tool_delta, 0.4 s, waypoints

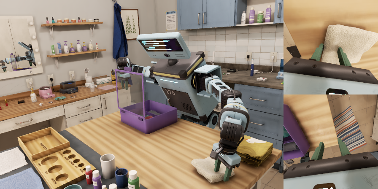R -168 431 1756, 1 100 1, -60 0 80, 45. L 294 598 810, -10 98 14, -37 -17 91, 47. Base. Camera 619, -2 27 96, 100 7 0

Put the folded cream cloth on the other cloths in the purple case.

R500500500 L500505503500500500485 B500500500
